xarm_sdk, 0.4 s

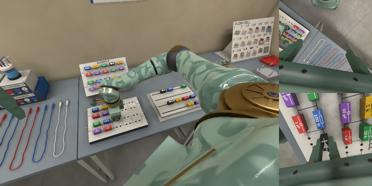R 428 -210 50, 0 0 -100, 90 -43 0, 16. L 339 77 415, 0 0 -100, 0 100 0, 110. Base. Head -44 46. Camera 93 -56 597, 50 -48 -72, -69 -72 0
right.set_servo_cartesian([428.5, -209.7, 50.1, -179.9, 0.1, 64.6])
right.set_gripper_position(122)
left.set_servo_cartesian([339.1, 76.6, 414.8, 180.0, 0.0, -180.0])
left.set_gripper_position(850)
base.move(0.0, 0.0, 0.0)
head.move(-43.8, 46.0)

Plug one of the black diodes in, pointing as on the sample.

right.set_servo_cartesian([428.7, -209.6, 32.3, -179.8, 0.0, 64.6])
right.set_gripper_position(0)
left.set_servo_cartesian([340.1, 76.5, 414.4, 180.0, 0.0, -180.0])
head.move(-43.6, 46.0)
